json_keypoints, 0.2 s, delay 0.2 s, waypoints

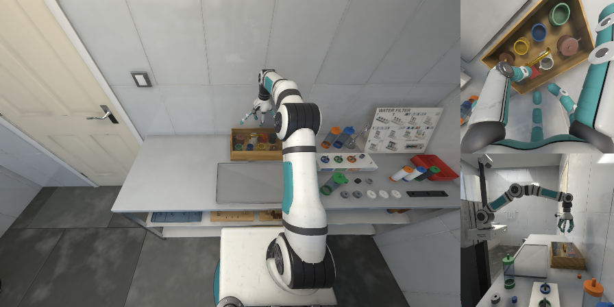R 755 0 239, 1 -1 -100, 100 0 1, 42, tips 0 -29 147, 112 -36 129, 17 24 147, -17 24 147, -112 -36 130. Base. Camera 20 186 820, 64 -1 -77, -1 -100 0
{"arm": {"points": [754.2, 1.1, 359.5, 723.8, 0.0, 239.3, 785.8, 0.1, 239.6], "thumb": [0.0, -28.9, 146.8], "index": [112.4, -36.4, 129.1], "middle": [17.0, 23.5, 146.5], "ring": [-17.1, 23.6, 146.7], "little": [-111.7, -36.1, 130.4]}, "base": [0.0, 0.0, 0.000]}

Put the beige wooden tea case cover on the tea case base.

{"done": true}
